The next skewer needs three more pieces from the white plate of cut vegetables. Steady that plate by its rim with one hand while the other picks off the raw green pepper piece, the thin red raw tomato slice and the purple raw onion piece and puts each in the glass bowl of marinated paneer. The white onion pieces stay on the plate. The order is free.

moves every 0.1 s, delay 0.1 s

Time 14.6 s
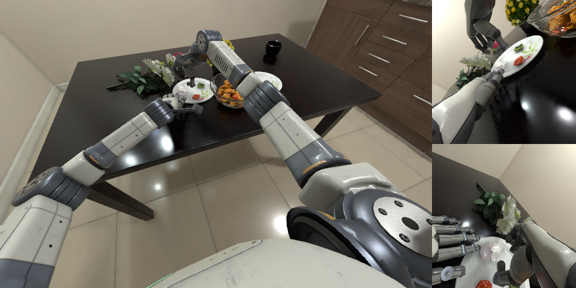C554 R465585390487599511425483564025t516519607i516575608m506544575r490540566l478539560e528554317 L460606358496597526516526405031t555396574i527355596m504347602r483355597l460378585e419572272

Li500501500
Li500501501
Li500501501
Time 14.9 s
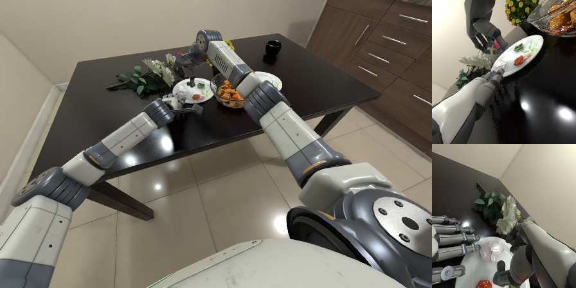C554 R465585390487599511425483564025t516519607i516575608m506544575r490540566l478539560e528554317 L460606358496597526516526405030t555396574i527356596m504347602r483355597l460378585e419572272

L500502500
L500503500
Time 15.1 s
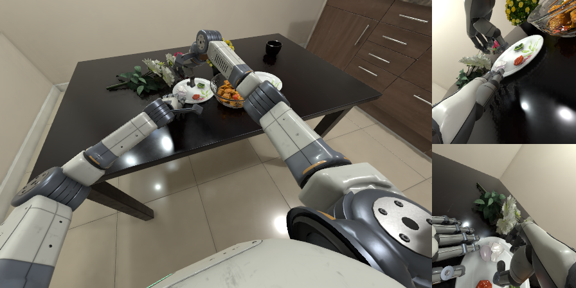C554 R465585390487599511425483564025t516519607i516575608m506544575r490540566l478539560e528554317 L460606358496597526516526405030t555396574i527356597m504347602r483355597l460378585e419572272

L500504500
L500504500
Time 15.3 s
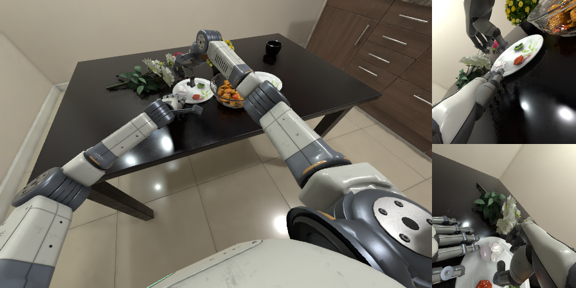C554 R465585390487599511425483564025t516519607i516575608m506544575r490540566l478539560e528554317 L460606358496596526516526405030t555396574i527356596m504347602r483355597l460378585e419573272

hold
hold
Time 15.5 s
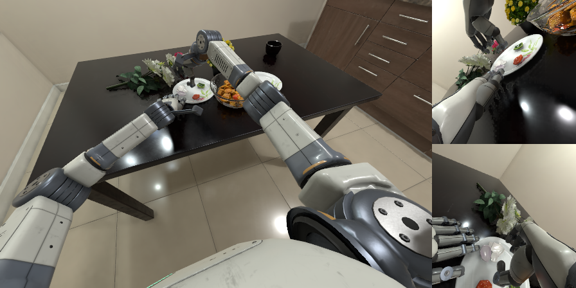C554 R465585390487599511425483564025t516519607i516575608m506544575r490540566l478539560e528554317 L460607358496596526516527405031t555396574i527355595m504347602r483355597l460378585e419573271

Li500502503
Ri500501500 Li499503503
